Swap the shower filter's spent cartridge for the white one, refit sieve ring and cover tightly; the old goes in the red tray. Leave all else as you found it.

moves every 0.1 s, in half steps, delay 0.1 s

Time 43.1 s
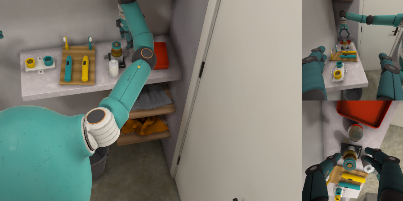C554 R490808560500600500548500413055t500464645i512536646m488536646e509761488 L364787521599507511510505401126t500575645i512426647m488426647e309821450

R458488493500472500500t500495501i500503501
R481510497498480500500m500502500
R496514499498488500500
hold
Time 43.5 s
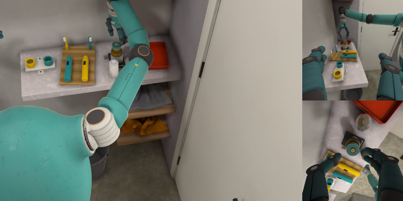C554 R481805558500600500566500425056t500463645i512536647m488536647e507760489 L364786521599507511510506401126t500575645i512426647m488426647e309821450

hold
R500500500
R500504500t500504500i500496500m500497500
R498516502t500503500i500497500m500498500
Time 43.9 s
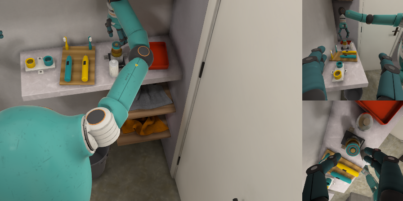C554 R481806558500600500567500426056t500463646i512536647m488536646e507760489 L364786521599507511510506401126t500575645i512426647m488426647e309821450

R498528502t500503500i500497500m500497500
R500534502t500503499i500497499m500497500
R500530502t500508499i500494499m500494500
R500518500t500501500i500499500m500499500
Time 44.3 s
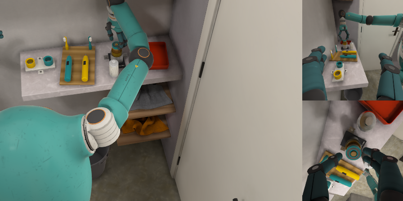C554 R481812558500600500567500426049t500467645i512532646m488533646e507762489 L364786521599507511510506401126t500575645i512426647m488426647e309821450

Ri500501500
hold
Rt500504500i500496500m500496500
hold
hold
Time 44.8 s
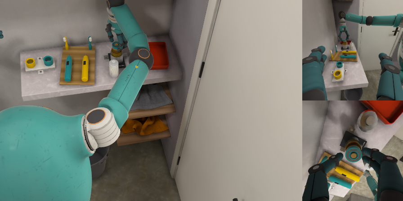C554 R480813558500600500567500426044t500469645i512530646m488531646e507764489 L364786521599507511510506401126t500575645i512426647m488426647e309821450

Rt500505500i500495500m500495500
Rt500505500i500495500m500495500
Rt500501500
Rt500502500i500499500m500499500
Rt500506498i500496499m500496499
Rt500511497i500493498m500493498
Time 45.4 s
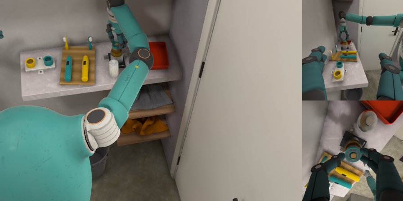C554 R480813558500600500567500426036t500473646i512526647m488526647e507764489 L364786521599507511510506401126t500575645i512426647m488426647e309821450

Rt500511497i500492498m500492498
Rt500511497i500491498m500491498
Rt500511497
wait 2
R500476500
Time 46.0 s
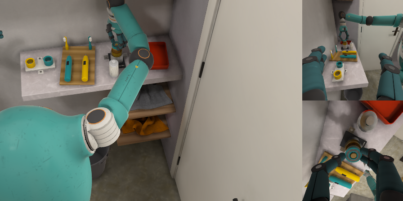C554 R480813558500600500567500426034t500475645i512525647m488526647e507764489 L364786521599507511510506401126t500575645i512426647m488426647e309821450

R503456495500496502500
R526470477500488502500
R555504456500482500500
R572528447500482500500
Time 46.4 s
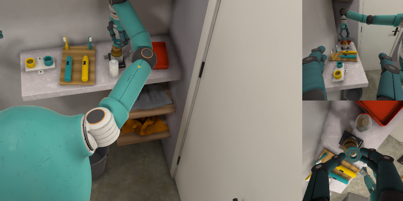C554 R484808555500600500572500430034t500475645i512525647m488526647e510761488 L363786521599507511510506401126t500575645i512426647m488426647e309821450

R573536443500482500500
R569544443500480500500
R564550448500480500500
R546568463498480500500
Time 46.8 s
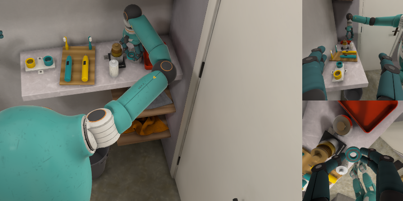C554 R500816543500600501581501441034t500475645i512525647m488526647e528765476 L364786521599507511510506401126t500575645i512426647m488426647e310821450

R527580479498482500500
R511574492500486500500
R504554499500490500500
R500530500500494500500
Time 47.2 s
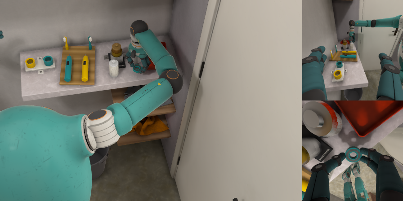C554 R505831538500600500588500452034t500475645i512525647m488526647e534770470 L364786521599507511510505401126t500575645i512426647m488426647e309821450

R500510500
hold
hold
R500508500
R500518500
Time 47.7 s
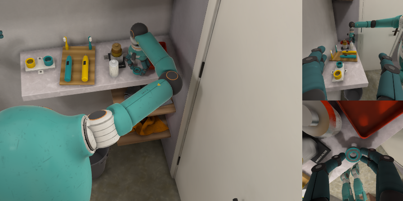C554 R505834539499600500588501453034t500475645i512525647m488526647e534772470 L364786521599507511510506401126t500575645i512426647m488426647e309821450

R500522500
R500516502t500508498i500494499m500493499
R500510500t500503499i500498499m500498499
Rt500499500i500501500m500501500
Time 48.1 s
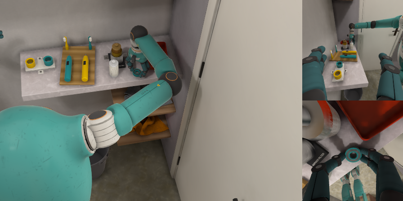C554 R505837539500600500588500453034t500474645i512526647m488526647e534774470 L364786521599507511510506401126t500575645i512426647m488426647e309821450

Rt500498500i500502500m500502500
Rt500497500i500503500m500504500
Rt500496500i500505500m500505500
Rt500493500i500508500m500508500
Rt500495500i500508500m500508500
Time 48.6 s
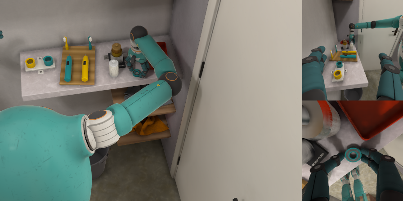C554 R505838539500600500588500453040t500471645i512528646m488528646e534774470 L364786521599507511510506401126t500575645i512426647m488426647e309821450

Ri500507500m500507500
Ri500505500
hold
hold
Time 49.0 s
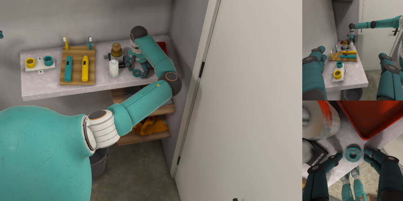C554 R505838538500600500588500453052t500466645i512535646m488536646e534774470 L364786521599507511510506401126t500575645i512426647m488426647e309821450

hold
Ri500500501m500500501
R500488500504498497500
R500466500510492496500i500499501m500499501
R498442498517486493500i500498500m500497500
R499424496523484490500i500498500
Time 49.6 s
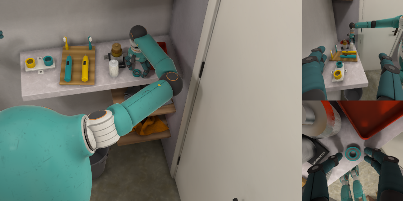C554 R505835539501600503589500455053t500466645i512536647m488536647e535772469 L364786521599507511510505401126t500575645i512426647m488426647e310821450

R494418499527482489500
R487420504527480491500i500498500
R476432514527480491500t500496500i500503500m500503500
R464444525527480491500
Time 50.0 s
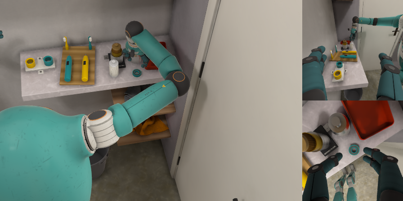C554 R503818539507597522595501468051t500466645i512534647m488534647e540764463 L364786521599507511510506401126t500575645i512426647m488426647e309821450

R449458531527480493500
R436468540528480495500
R431476545528482495500
R429480547528482495500
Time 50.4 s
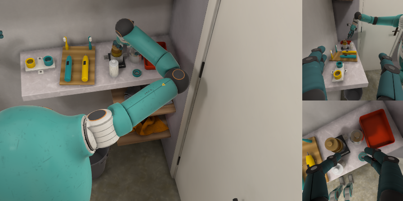C554 R493807546507590543599501483057t500463645i512537647m488536647e538763466 L364786521599507511510506401126t500575645i512426647m488426647e309821450

R444490538526484496500
R467510522520486497500
R485518509514492500500
R496510503506496501500
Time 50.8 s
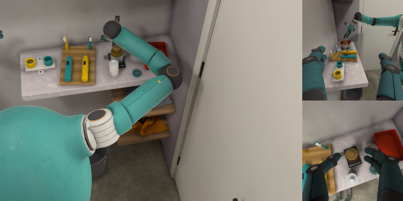C554 R481805555503581559600499495057t500462645i512537647m488536647e534766470 L364786521599507511510506401126t500575645i512426647m488426647e309821450

hold
hold
hold
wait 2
R502500500
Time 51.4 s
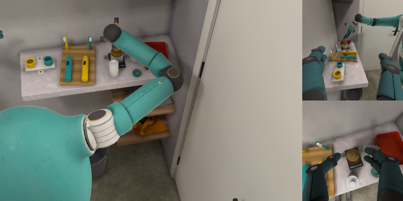C554 R480806555502579561600500497057t500462645i512537647m488536647e535767470 L364786521599507511510506401126t500575645i512426647m488426647e309821450

hold
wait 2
R499516504t500502500i500498500m500498500
R498532511t500509499i500493499m500493499
R497538509t500503499i500497499m500497499
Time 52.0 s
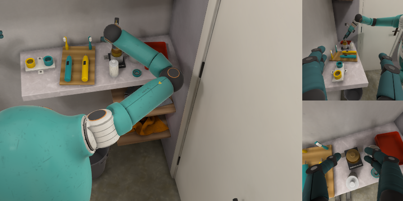C554 R481808555502579561600500497057t500463645i512537647m488536647e535767470 L364786521599507511510506401126t500575645i512426647m488426647e309821450

R499534506t500511498i500491498m500491498
R500532502500502500500t500498500i500501500m500501500
R500530500t500497501
R500518500m500504501
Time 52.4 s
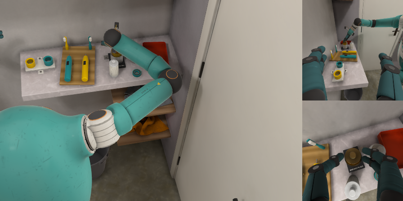C554 R480815557502579561600500496042t500471644i512530646m488530645e534771470 L364786521599507511510506401126t500575645i512426647m488426647e309821450

hold
hold
Rt500504500i500496500m500496500
Rt500512500i500488500m500488500
hold
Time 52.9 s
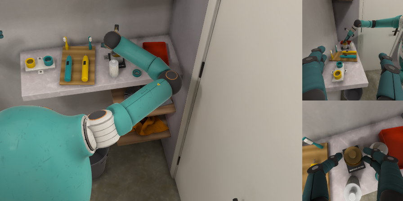C554 R480818557503579561600500496050t500466645i512533646m488533646e534772470 L364786521599507511510506401126t500575645i512426647m488426647e309821450

Rt500504499i500497499m500497499
Rt500514495i500490497m500490497
Rt500526489i500481493m500481493
Rt500532485i500476491m500475491
hold
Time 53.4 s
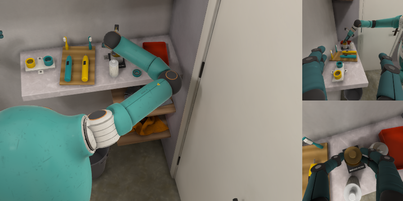C554 R480818557503579561600500496034t500475645i512525646m488526646e534772470 L364786521599507511510505401126t500575645i512426647m488426647e309821450

Rt500531486i500475491m500474491
hold
Ri500474491
hold
hold
R498498500
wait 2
R498478498
R498458498
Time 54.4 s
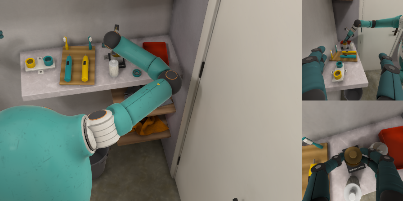C554 R480818557503579561600500496033t500475644i512525646m488525646e534772470 L364786521599507511510506401126t500575645i512426647m488426647e309821450

R498440500
R500438498
R499434496
R499434496
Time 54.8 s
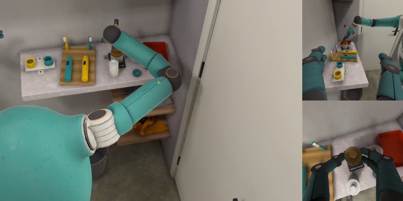C554 R480809557503579561600500496033t500475644i512525646m488525646e534768471 L364786521599507511510506401126t500575645i512426647m488426647e309821450

R500432498500502500500
R505444495498506500500
R533464502498512500500
R564482507498514500500
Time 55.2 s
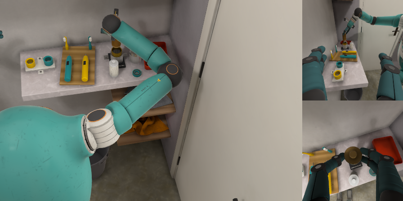C554 R480794556503579561600500494033t500475644i512525646m488525646e533762471 L364786521599507511510506401126t500575645i512426647m488426647e309821450

R586504505496514501500
R594520504498514500500
R594528506498514500500e530496462
R594528506498514500500
